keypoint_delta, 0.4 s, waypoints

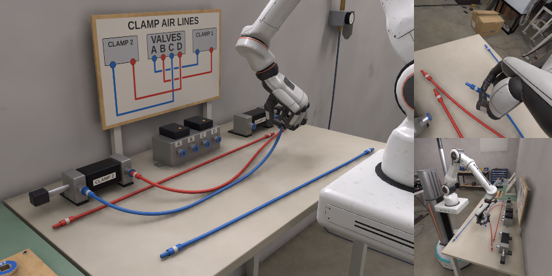R 229 401 1168, -12 96 26, 95 19 -25, 0, tips 25 56 155, 27 75 156, 9 64 89, -14 60 80, -31 60 72. Base. Camera 473, 0 34 94, 100 1 0

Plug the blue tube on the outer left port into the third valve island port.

R482495470485491513486491524t504523486i504480487m500500500r500501500l501499500 B500500500
